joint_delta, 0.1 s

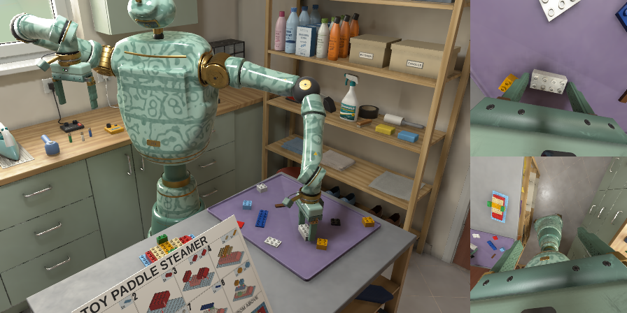R joints 126 25 -99 99 -96 111 -144, 403 -84 446, 0 0 -100, 0 -100 0, 110. L joints -12 87 -32 80 110 -50 -55, 243 622 26, 0 0 -100, -83 -56 0, 75. Torso joints 449. Base. Camera 1313 772 838, -83 -31 -45, -35 94 -1

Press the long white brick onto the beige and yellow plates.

L501498500499498499501500 B500500500
